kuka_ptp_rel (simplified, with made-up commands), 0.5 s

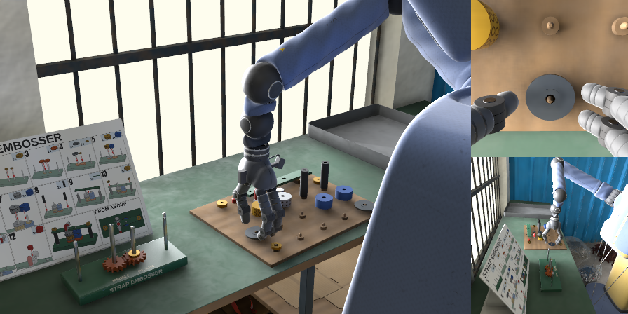R joints 115 29 -119 123 -65 10 7, 616 -95 867, -1 0 -100, -100 10 1, 63, tips 0 -43 177, 15 42 178, -15 42 178. Torso joints 591. Camera -291 751 1581, 70 -60 -40, -65 -76 0

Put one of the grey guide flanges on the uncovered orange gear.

PTP_REL {A1 -1.26, A2 -0.15, A3 -0.43, A4 -0.33, A5 0.34, A6 -1.33, A7 -0.25}
GRIP(62.9)
